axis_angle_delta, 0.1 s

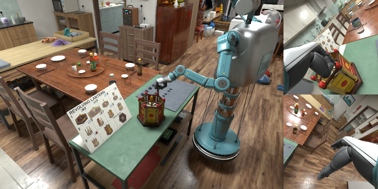R 460 -109 691, 0 0 -100, 100 0 0, 96, tips 15 -12 123, 21 106 124, 4 106 125. L 258 645 212, 13 23 -97, -46 -85 -26, 0, tips 21 -44 80, 18 -46 124, 6 -43 74. Base. Camera -550 1433 927, 65 -51 -55, -62 -79 0

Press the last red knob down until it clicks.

right position: 0.0 0.0 0.0
left position: -0.2 -0.1 -1.5; rotation: -0.86 0.50 -0.01 0.2; thumb: 0.0 0.0 0.0; index: 0.0 -0.2 0.1; middle: 0.0 0.0 0.0
base: 0.0 0.0 0.0
